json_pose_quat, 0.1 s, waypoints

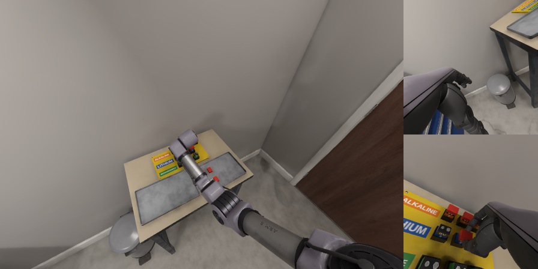R 692 -334 65, 1 -1 -100, 90 -44 1, 7, tips 15 31 124, 22 61 125, 5 45 63, -12 42 56, -28 40 51. L 414 301 58, 0 0 -100, -100 0 0, 96, tips 15 12 123, 26 -105 124, 5 -106 125, -16 -106 122, -40 -102 103. Base. Head -41 45. Camera 221 -54 722, 53 -47 -70, -66 -75 0
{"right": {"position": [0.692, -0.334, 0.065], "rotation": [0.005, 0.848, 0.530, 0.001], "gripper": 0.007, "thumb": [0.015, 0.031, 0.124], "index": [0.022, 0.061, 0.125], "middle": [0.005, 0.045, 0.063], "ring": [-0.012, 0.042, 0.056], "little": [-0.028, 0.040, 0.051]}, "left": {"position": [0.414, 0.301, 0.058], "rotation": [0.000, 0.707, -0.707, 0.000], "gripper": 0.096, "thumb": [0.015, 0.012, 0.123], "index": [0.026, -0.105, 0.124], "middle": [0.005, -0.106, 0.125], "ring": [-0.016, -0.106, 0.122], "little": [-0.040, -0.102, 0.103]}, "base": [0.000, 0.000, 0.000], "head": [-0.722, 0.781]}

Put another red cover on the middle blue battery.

{"right": {"position": [0.692, -0.334, 0.062], "rotation": [0.008, 0.846, 0.533, 0.003], "gripper": 0.011, "thumb": [0.014, 0.027, 0.124], "index": [0.022, 0.065, 0.126], "little": [-0.027, 0.039, 0.052]}, "head": [-0.713, 0.784]}
